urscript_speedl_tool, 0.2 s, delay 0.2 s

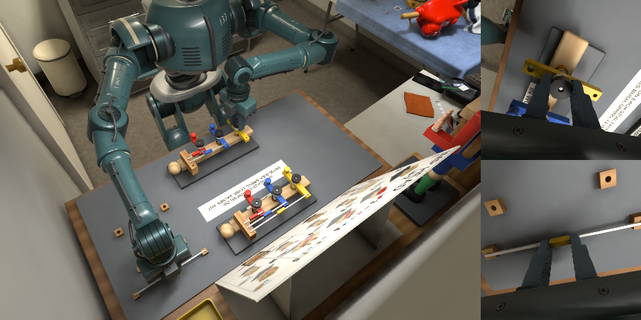R -157 798 236, 0 100 -1, 82 0 57, 25. L 6 733 684, 0 100 0, 73 0 -68, 25. Base. Camera 1699, 2 80 59, 100 -2 0

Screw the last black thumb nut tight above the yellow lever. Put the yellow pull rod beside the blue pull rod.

speedl(in_tool([0.000, 0.000, 0.000, 0.00, 0.00, 0.00]), a=5) # right
rq_move(255) # right
speedl(in_tool([-0.003, 0.002, 0.000, 0.00, 0.01, -2.19]), a=5) # left
rq_move(162) # left
set_base([0.000, 0.000, 0.00])
